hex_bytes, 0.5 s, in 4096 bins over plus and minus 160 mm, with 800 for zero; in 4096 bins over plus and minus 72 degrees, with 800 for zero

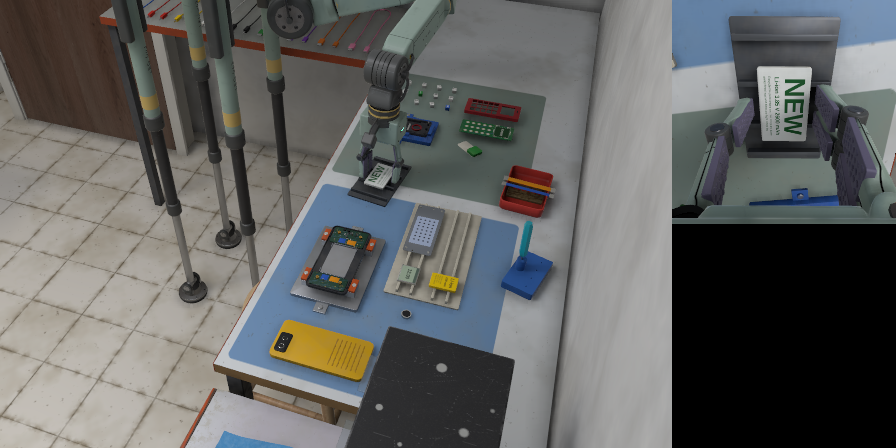R 90 895 1117, 0 100 0, -89 0 45, 57. Base. Camera 926, -1 69 73, 100 1 0

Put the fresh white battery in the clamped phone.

800800809800800800AEA800800800
